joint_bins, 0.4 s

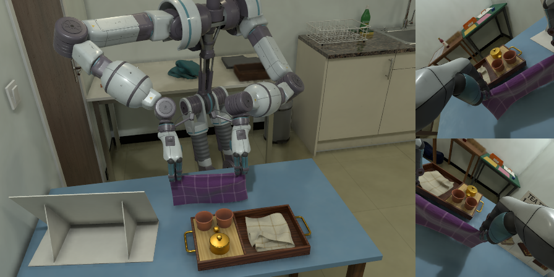R joints 1 97 -28 124 30 -52 95, 470 -538 160, -1 0 -100, 86 -52 -1, 0, tips 21 45 155, 29 64 155, 5 65 156. L joints 59 -2 -71 88 22 -79 45, 590 -334 158, 0 1 -100, -85 52 1, 0, tips 23 -51 152, 29 -65 153, 6 -63 154. Torso joints 561. Base. Camera 1432 -1080 944, -70 51 -50, 60 80 -4

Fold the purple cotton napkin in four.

130 119 141 116 144 126 104 0 128 128 128 128 128 128 128 128 128 153 125 110 110 150 143 140 0 128 128 128 128 128 128 128 128 128 128 128 128 128
